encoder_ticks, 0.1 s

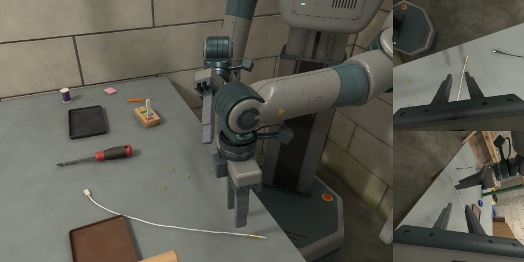R joints -3 7 -2 138 14 -80 119, 546 -205 122, 79 20 -58, 61 -40 68, 41. L joints 69 -12 -75 43 61 -91 -6, 680 -112 53, -3 6 -100, 86 51 0, 40. Torso joints 772. Camera 1155 -46 583, -78 -26 -56, -32 95 1
2012,2128,2031,3623,2212,1136,3399,41,2829,1917,1195,2540,2744,1011,1975,40,772

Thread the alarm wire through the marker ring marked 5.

2011,2128,2031,3623,2212,1137,3399,41,2859,1951,1217,2631,2766,945,2016,43,772
